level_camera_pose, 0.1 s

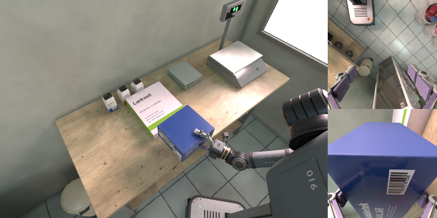R 144 777 381, -84 4 54, 3 100 -2, 100. L -43 488 -252, 0 100 0, -15 0 -99, 106. Camera 922, 0 82 57, 100 0 0
R536694345416504554503600498100 L489622187500600500485500401106

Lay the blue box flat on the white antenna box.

R530687355417500556500600500090
